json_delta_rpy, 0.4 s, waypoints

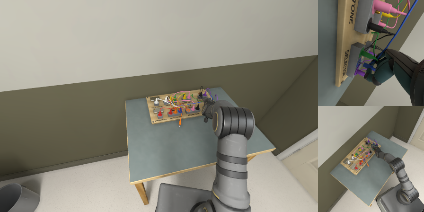R 678 -89 65, 51 -71 -48, 83 56 4, 1, tips 15 30 90, 15 49 91, 5 38 52. Base. Camera 20 171 655, 69 10 -71, 15 -99 0

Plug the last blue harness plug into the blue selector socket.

{"arm": {"position": {"x": 0.6, "y": -1.5, "z": -3.5}, "grip": 0.00, "thumb": {"thumb_x": 1.0, "thumb_y": 11.1, "thumb_z": -5.2}, "index": {"index_x": 2.0, "index_y": -10.3, "index_z": -5.0}, "middle": {"middle_x": 0.0, "middle_y": 0.0, "middle_z": -0.1}}, "base": {"forward": 0.0, "left": 0.1, "turn_left": 0.0}}
